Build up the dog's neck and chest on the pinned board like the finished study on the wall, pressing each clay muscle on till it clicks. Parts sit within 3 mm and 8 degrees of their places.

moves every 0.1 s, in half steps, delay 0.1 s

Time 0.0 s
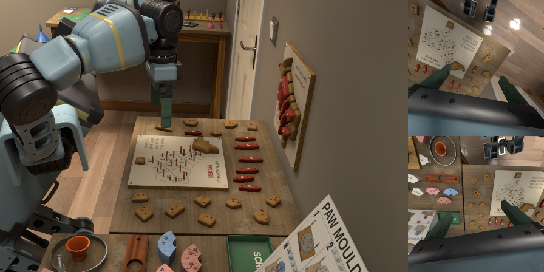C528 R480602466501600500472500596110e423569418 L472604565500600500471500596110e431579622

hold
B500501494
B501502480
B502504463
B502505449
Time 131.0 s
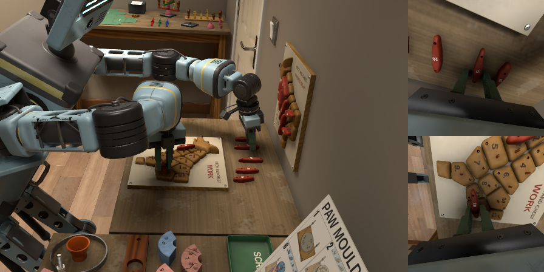C528 R480662503501600500593499536019e463592429 L549669556518598502486500599033e473615594

hold
R500500500500500500510 L500500500500500500467
R500500500500500500506
hold
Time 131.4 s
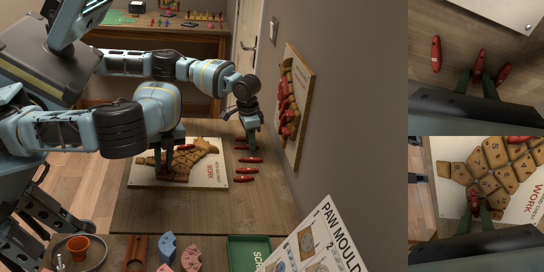C528 R480662503501600500593499536027e463592429 L549669556518598502486500599021e473615594

hold
R500496500
R500492500
R499488507
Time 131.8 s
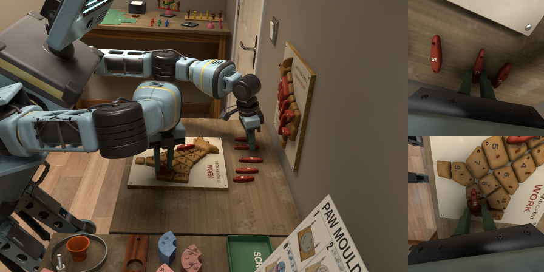C528 R479661503501600500593499536025e463592429 L549669556518598502486500599018e473615594

R496490521
R493494526
R495498515
hold
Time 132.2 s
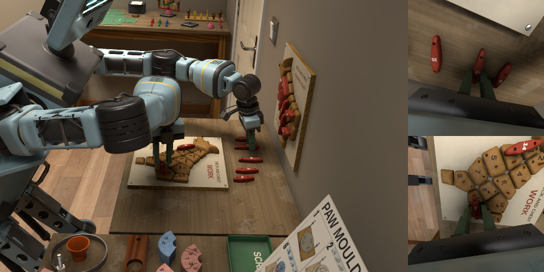C528 R478660508501600500593499536025e465591432 L549669556518598502486500599018e473615594

hold
hold
R500500500500500500475
hold
hold
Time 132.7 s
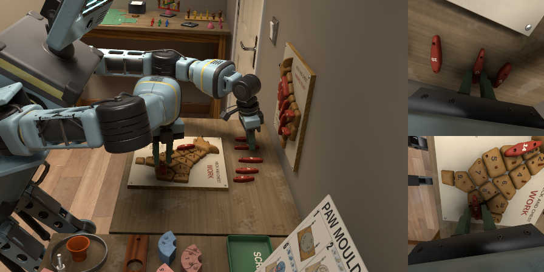C528 R478660507501600500593499536024e465591432 L549669556518598502486500599018e473615594

hold
hold
hold
R500504500
R500516500
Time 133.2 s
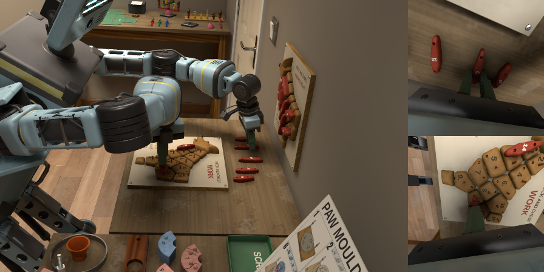C528 R478660507501600500593499536000e465591432 L549669556518598502486500599018e473615595

R500524500
R500526500
R500532500
R500534500
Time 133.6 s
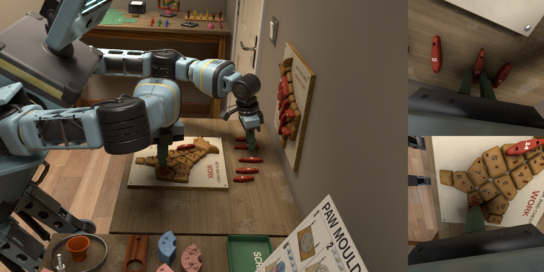C528 R479661507502600500593498536000e465592432 L549669556518598502486500599018e473615594

R500528500
R500508500
R500496500
R500490500
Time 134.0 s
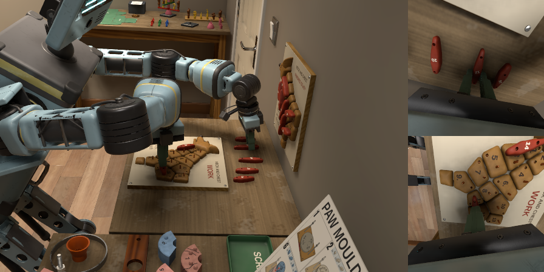C528 R479661507501600499593499536000e465592433 L549669556518598502486500599018e473615594

R500490500
R500494500
hold
hold
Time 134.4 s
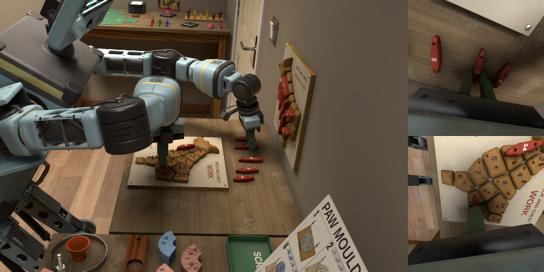C528 R478660507501600500593499536000e465592432 L549669556518598502486500599018e473615594

hold
R504498490500496500535e493492494 L500484500
R512496476500490500500e489496483 L500464500500502500500
R523492456500480500500 L491444495500508500500
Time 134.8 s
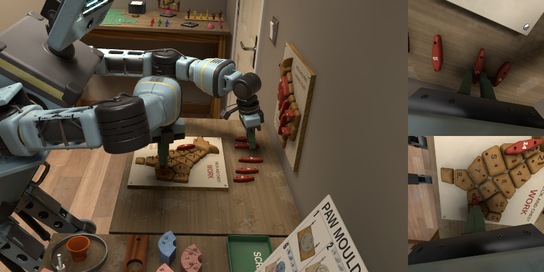C528 R479659506501600500592499538006e464591432 L549667556518598502486500599018e473615595

R535492436500470500500 L480434487501514502500
R541490425500464500500 L453448469501518502500e495462530
R543488420500462500500 L425470453500522500500
R543488420500462500500 L404488444500524500500
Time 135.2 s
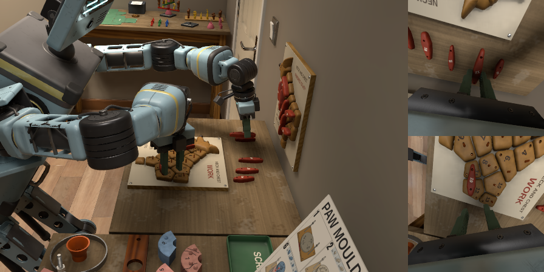C528 R487657492500600500581500559035e459593422 L542655551518598501497500600018e472608598

R543488420499462498500e468508459 L395498439501526502500
R540490428499466498500e471502466 L394504435501528502500
R532492442499470498500 L393504433498528501500
R523494461500480500500 L391504434498526501500
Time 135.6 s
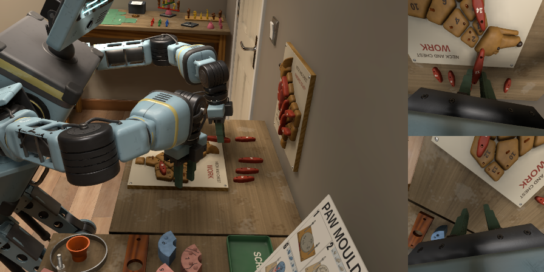C528 R496655475501600500563500578035e452596412 L519654538518598498518499598018e471605606

R514496475498488501500 L392504436499526503500e502496484
L402502440501524502500e502490478
R501500497 L420502451501520502500
L443502465498514501500
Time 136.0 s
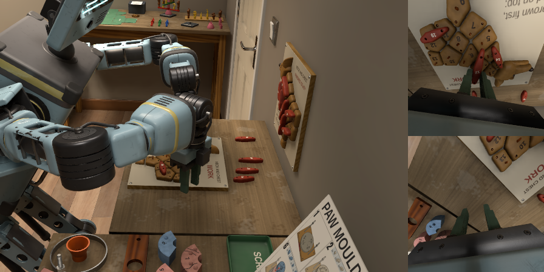C528 R498654470500600499556500583035e450597410 L497655525517598495535499594018e472604604

L466502479498508501500
L485504489
L496506495
L500508500
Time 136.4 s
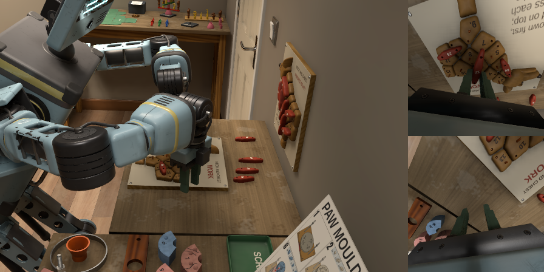C528 R499654470500600499556500583035e451597410 L490656521516598493540500592018e472605601

L500506500
hold
hold
hold
L500504500500502500500
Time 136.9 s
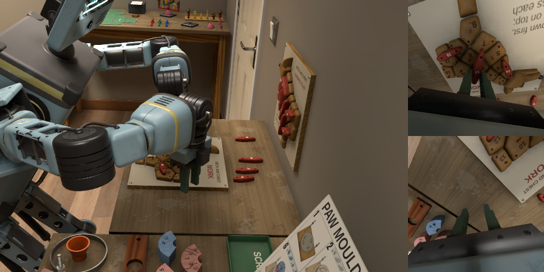C528 R499654470500600499556500583035e451597410 L490657520516598493540500592018e472605601

L500508500
L499514503
L499516503
L500514500
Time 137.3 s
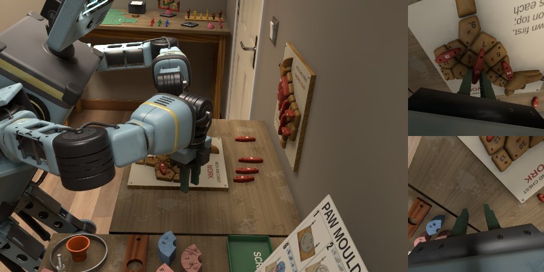C528 R499654470500600499556500583035e451597410 L490659521516598493541500591018e472606601

L500512500
hold
L500502500
hold
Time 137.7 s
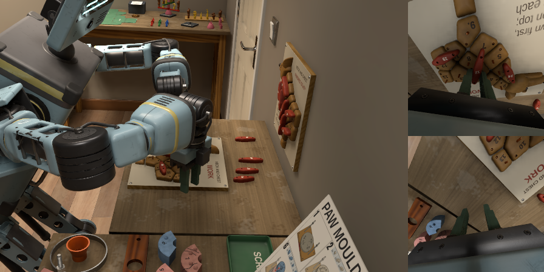C528 R499654470500600499556500583035e451597410 L490661521516598493541500591018e472608601

hold
L500500500500500500510
L500500500500500500506
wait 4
L500496500
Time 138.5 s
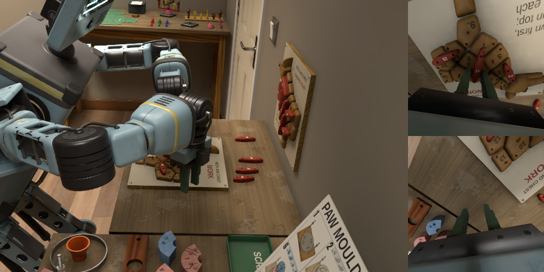C528 R499654470500600499556500583035e451597410 L490661521516598493541500591024e472608601

L500490500
L493488503506500509500
L481492508513500527500
L481496508514500529500
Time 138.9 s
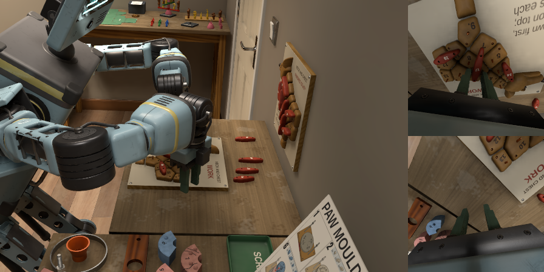C528 R498654470500600499556500583035e451597410 L490660521514599495541499591024e472607600

L489498505506500515500
hold
hold
hold
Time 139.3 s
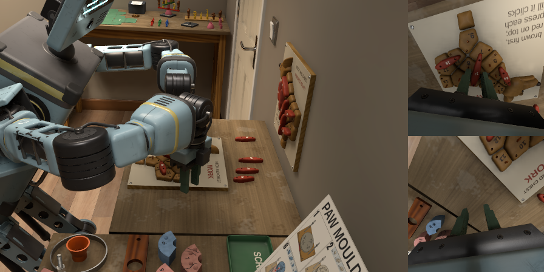C528 R499654470500600499556500583035e451597410 L487659522500600500541499591024e473608598

L502500499500500500476
hold
hold
hold
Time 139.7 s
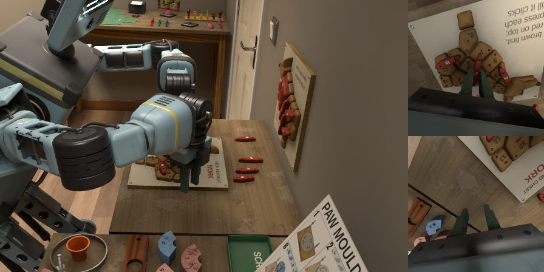C528 R499654470500600499556500583035e451597410 L487659522500600500541500591007e473608598

hold
hold
L500506500
L500514500e500500500
L500518500
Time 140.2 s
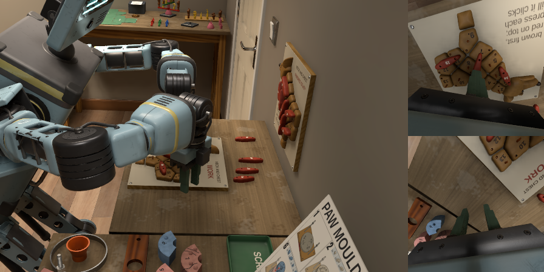C528 R499654470500600499556500583035e451597410 L487659522500600500541499591000e473608598

L500522500
L500530500
L500540500
L500544500
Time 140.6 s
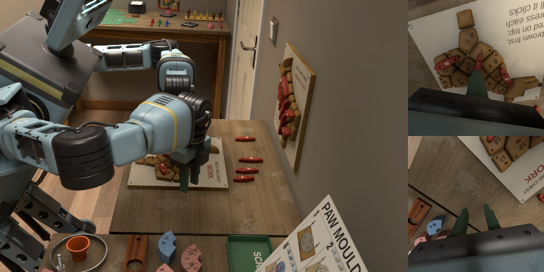C528 R498654470501600499556500583035e451597410 L487660522501600500541499591000e473607598

R504502498 L500546500
L500534500
L500512500
L500500500
L500494500
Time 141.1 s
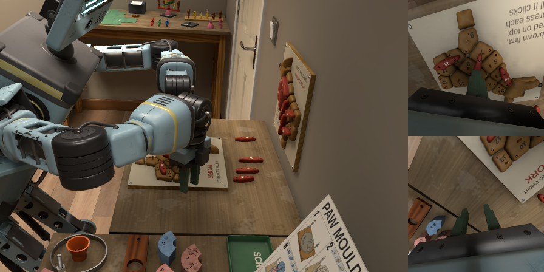C528 R498654470500600499556500583035e450597410 L487660522501600501541499591000e473608597

L500492500
hold
hold
hold
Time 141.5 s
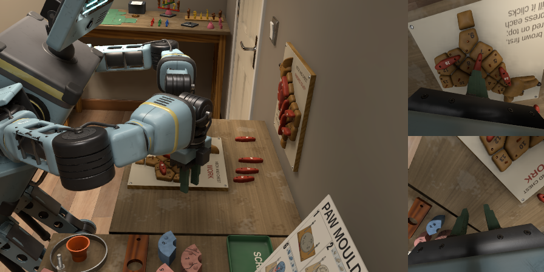C528 R498654470500600499556500583035e450597410 L487659522500600500541499591000e473607597

R511502511500494500500 L513500512500498500533
R528504526500488500500 L530500527500494500500
R549506547500480500500 L556500548500486500500e496496534
R567510564500470500500 L581500567500480500500
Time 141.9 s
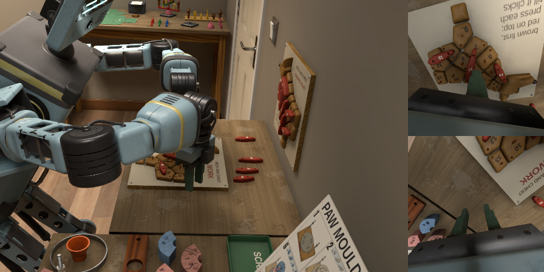C528 R503654474500600499551501586035e453597412 L492659526500600500538499593000e472608600

R578512574500464500500 L594498578500476500500
R584512578500462500500 L596500582500476500500
R584510578501462497500e552508602 L598498581500476500500
R581510577501462497500 L598500581502474499500e496498512
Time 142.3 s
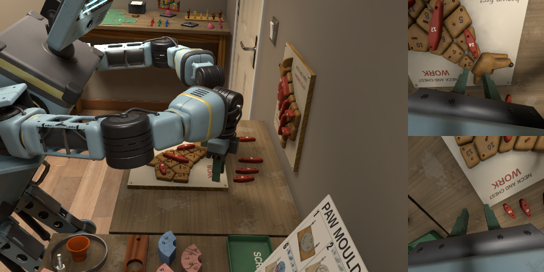C528 R520657490500600499526501597035e466599431 L512658543500600500521500598033e471608608

R573510570499466498500 L598498583502474499500e499494498
R563508559499472498500 L598498581499476498500
R544506540499480498500 L585500571499478498500
R527504524499488498500 L572500560502482499500
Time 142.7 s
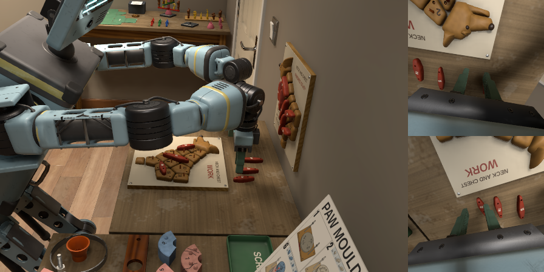C528 R534659505500600499502501600035e474602454 L533658561500600499502501600033e471608608

R513502510 L551498540502488499500
R504500500502498499500 L531498522501492497500
L515498509
L504500500
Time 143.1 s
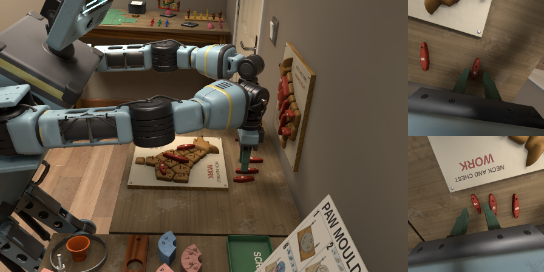C528 R537659506500600499498501600035e475603460 L543658570500600500493500600033e472609601

hold
R500500500
hold
hold
R500512500 L502512499
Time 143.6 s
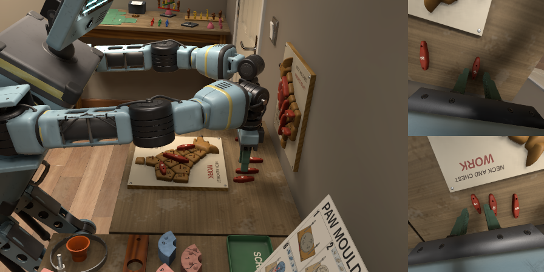C528 R537659507500600499498501600035e475603460 L543658569500600500493500600033e472609600

R500524500 L502526499
R500538500 L500540500
R500546500 L500546500
R500538500 L500540500
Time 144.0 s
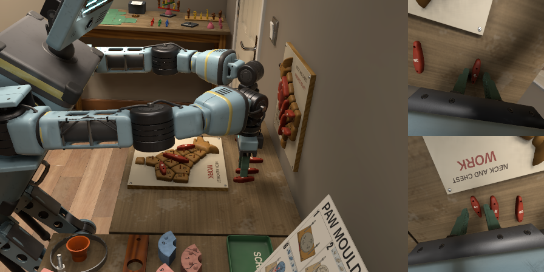C528 R537665507500600499498501600035e476606460 L543664569500600500493500600033e473612601

R500524500 L499526498
R500512500 L500512500
hold
hold
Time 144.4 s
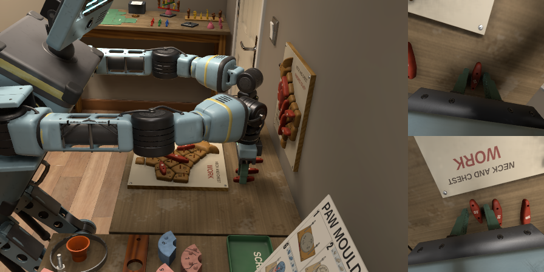C528 R537670507500600499498501600035e476609459 L543669569501600500493500600033e473615601

hold
R500500500500500500465 L500500500500500500467
hold
hold
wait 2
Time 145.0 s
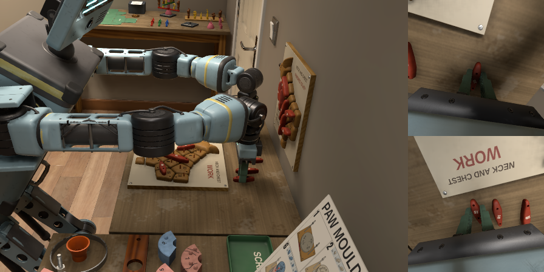C528 R537670507500600499498501600019e476609459 L543669569501600500493500600019e473615601

hold
R500490500
R500474500
R497454503500498500500
R488438507500496500500e497460497
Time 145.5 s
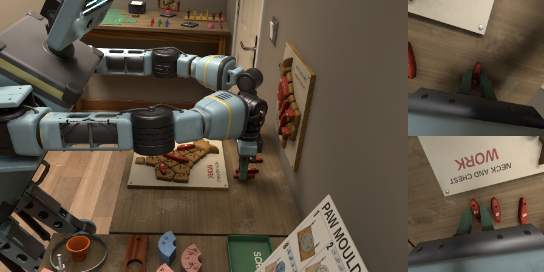C528 R537666507500600499498501600019e476608459 L543669569501600500493500600019e473615601

R464440519500494500500
R434458533500490500500
R410480545498488501500
R396494553498490501500e492478480
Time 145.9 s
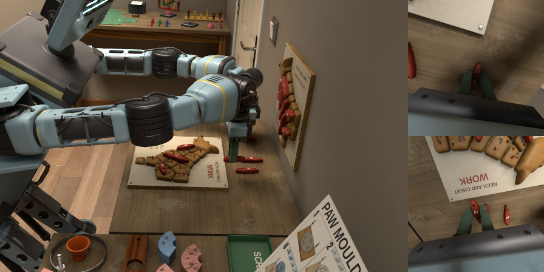C528 R526655512501600499492501600019e474600456 L543669569500600500493500600019e473615601

R390504558501490502500e493480488
R388506558501488502500
R394504554501488502500
R409502548501490502500
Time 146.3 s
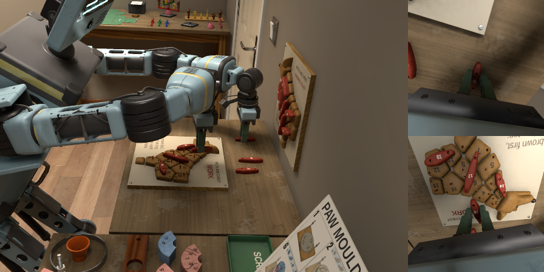C528 R503656524501600499483501599019e473596453 L543669569501600500493500600019e473616601

R431504537501494502500
R456502524501496502500
R477502513
R491508506
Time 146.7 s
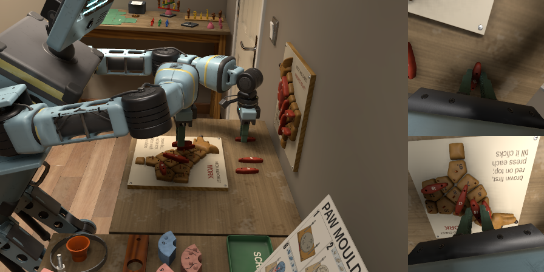C528 R489656531501600499479501598019e473595456 L543669569501600500493500600019e473616601

R498510501
hold
R502502499
hold
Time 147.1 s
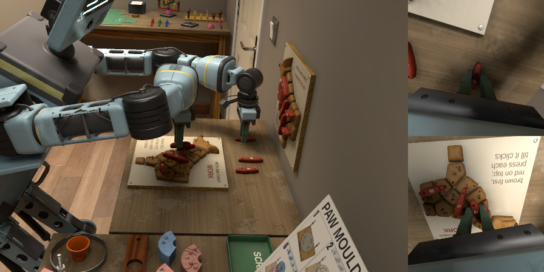C528 R489658532501600499479501598019e473596456 L543669569501600500493500600019e473616601

hold
R500500500
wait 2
R500504500500494500500
R502508499502488499500e498496496
R502512499e499498498
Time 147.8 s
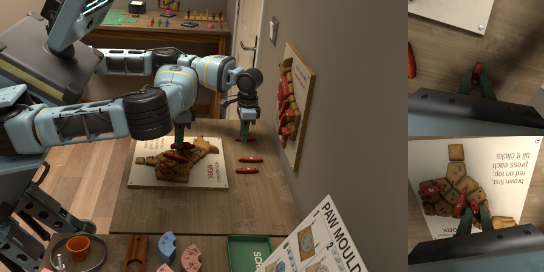C528 R489658532501600500476501597019e473596456 L543669569501600500493500600019e473616601

R500512500e501506497
R499510498
R500504500
hold
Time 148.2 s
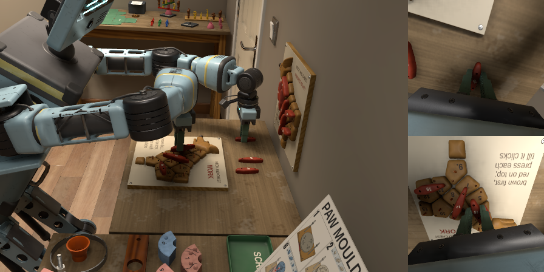C528 R489660531501600500474500597019e473597456 L543669569501600500493500600019e473615601

R500502500
hold
hold
R500500500500498500510
R500500500500498500507
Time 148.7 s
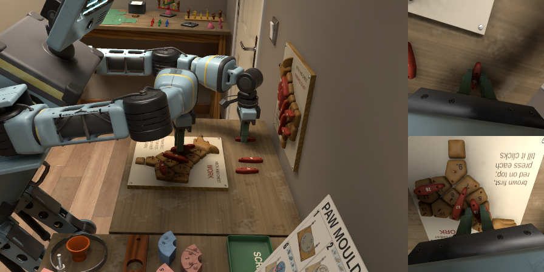C528 R489661531501600500474500596020e474597456 L543669569501600500493500600019e473615601

hold
R501496502
R503494501
R503496501
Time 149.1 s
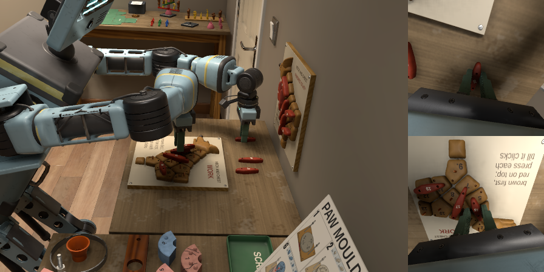C528 R489660532501600500473500596026e474597456 L543669569501600500493500600019e473615601

R501498502
hold
hold
R500500500500502500474
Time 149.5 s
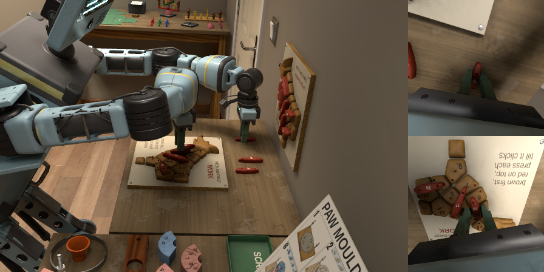C528 R489660532501600500473500596026e474597456 L543669569501600500493500600019e473615601

hold
hold
hold
R500502500
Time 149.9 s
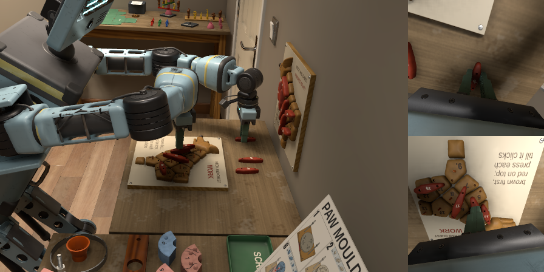C528 R489660532501600500474500597000e474597456 L543669569501600500493500600019e473615601

R500512500
R499524498
R499528498
R500536500498500501500
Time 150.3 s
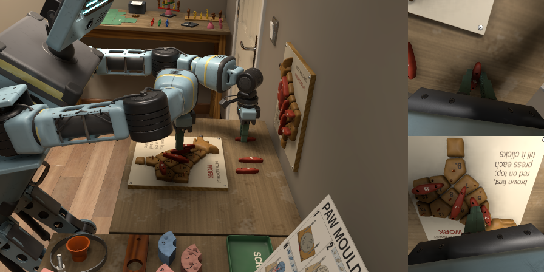C528 R490661532501600501474500597000e474597456 L543669569501600500493500600019e473615601

R500540500 L502502499
hold
R499522498
R499502498
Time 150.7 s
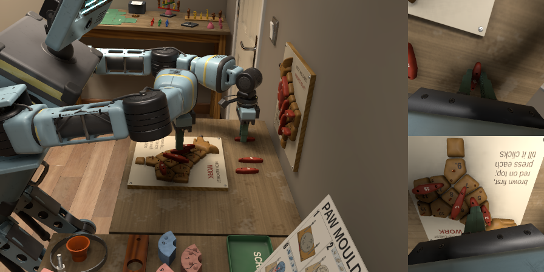C528 R490661532502600500474501597000e474598457 L543669569501600500493500600019e473616601

R500494500
R500490500
hold
hold
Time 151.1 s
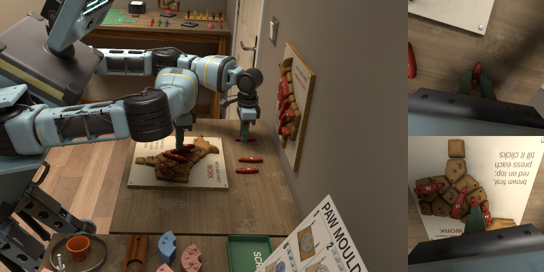C528 R489660532501600499474501597000e474597457 L543669569501600500493500600019e473615601

hold
R506498487500500500534 L500484500
R513496469e493494473 L499466498500498500500e500476496
R525494440e488494449 L495446493500488500500e499468498
